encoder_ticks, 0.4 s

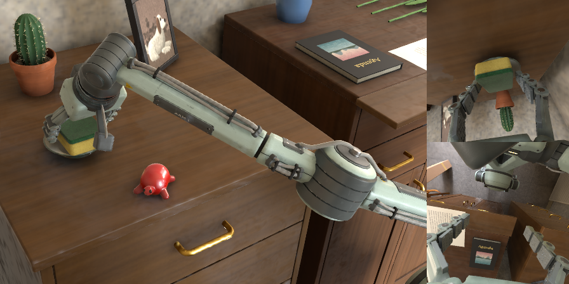R joints 160 10 -105 76 -23 107 -113, 332 34 183, 0 0 -100, 0 100 0, 116. L joints -36 121 37 33 128 -77 -34, 604 710 51, 61 0 -79, 0 100 0, 80. Torso joints 226. Camera -159 981 592, 65 -48 -58, -56 -83 5
3869,2164,857,2914,1788,3267,766,116,1635,3426,2473,2419,3505,1167,1659,80,226

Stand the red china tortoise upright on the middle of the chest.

3869,2165,857,2914,1788,3267,766,116,1654,3430,2471,2413,3498,1147,1659,80,226
